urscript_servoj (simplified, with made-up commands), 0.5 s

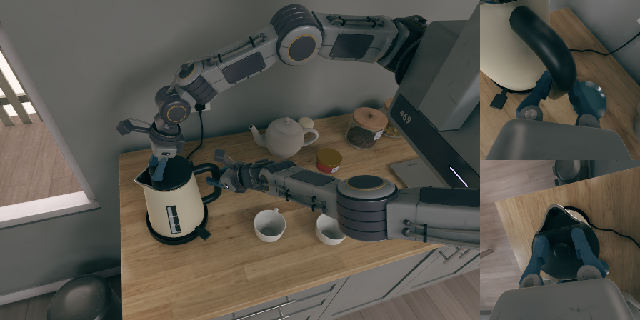R joints 105 -6 -7 49 -13 -35 3, 602 -174 236, 34 8 -94, 21 -98 -1, 36. L joints 68 -23 58 43 10 25 -68, 462 -207 143, 63 -53 -56, -64 -77 0, 17. Torso joints 726. Base. Camera 492 322 755, -13 -69 -72, -99 16 3
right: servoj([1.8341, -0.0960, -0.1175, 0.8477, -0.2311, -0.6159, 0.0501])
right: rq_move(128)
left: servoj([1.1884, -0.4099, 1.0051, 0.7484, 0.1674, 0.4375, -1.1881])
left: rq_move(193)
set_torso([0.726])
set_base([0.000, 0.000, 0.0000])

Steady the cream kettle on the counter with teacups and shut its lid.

right: servoj([1.9907, -0.1030, -0.1180, 0.9643, -0.2517, -0.6737, 0.0571])
right: rq_move(0)
left: servoj([1.2845, -0.2912, 1.0359, 1.0430, 0.1969, 0.5790, -1.1436])
left: rq_move(22)
set_base([0.000, 0.000, -0.0002])
